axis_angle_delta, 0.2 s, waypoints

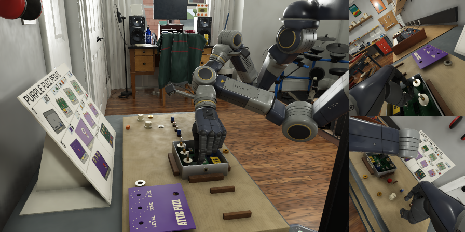R 397 -216 133, 2 2 -100, 91 42 3, 11, tips 15 28 124, 15 66 126, 6 44 74, -10 41 66, -21 39 60. L 492 68 55, 16 19 -97, 2 -98 -18, 7, tips 15 -31 125, 16 -60 126, 7 -45 63, -10 -43 56, -22 -42 51. Base. Camera 669 680 405, -17 -93 -34, -99 17 1

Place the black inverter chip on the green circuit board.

right position: 0.0 0.0 0.0; rotation: -0.93 0.17 -0.32 0.1; gripper: 1.2; thumb: 0.0 0.0 0.0; index: 0.1 0.0 -0.1; middle: 0.0 0.0 0.0; ring: 0.0 -0.1 -0.1; little: 0.0 0.0 0.0
left position: 0.0 0.1 -0.2; rotation: -0.83 -0.55 0.00 0.4; gripper: 0.0; thumb: 0.1 -1.3 -0.3; index: 0.2 1.1 -0.3; middle: 0.0 0.0 0.1; ring: 0.0 0.0 0.0; little: 0.1 0.1 0.0
base: 0.0 0.0 0.0
